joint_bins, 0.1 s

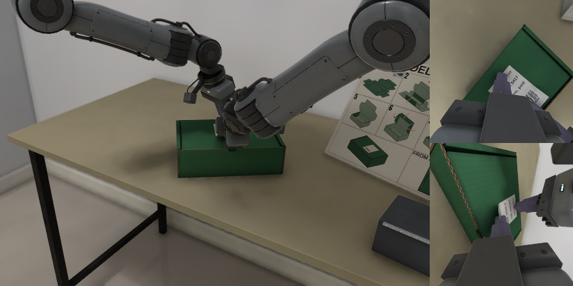R joints 27 14 -106 72 22 -18 -45, 321 117 100, 46 65 -60, 35 49 80, 0. L joints -17 4 -10 92 0 -52 5, 381 193 97, 37 -5 -93, -10 -99 2, 0. Torso joints 686. Base. Camera -300 -517 522, 60 66 -45, 75 -66 2

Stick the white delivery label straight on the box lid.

128 129 128 130 128 127 128 38 128 128 128 128 128 128 128 3 128 128 128 128
